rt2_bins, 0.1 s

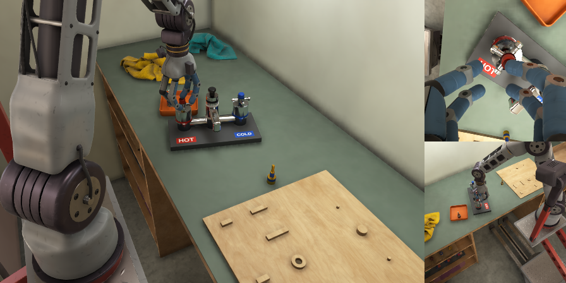R 647 327 139, 0 1 -100, 94 33 1, 26, tips 18 -22 146, 18 20 143, -18 22 147, -18 -22 147. Base. Camera 348 -484 690, 34 69 -64, 90 -44 -1

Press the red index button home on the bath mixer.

0 128 128 126 128 128 128 197 128 128 128 128 128 129 128 128 128 128 128 128 128 128 128
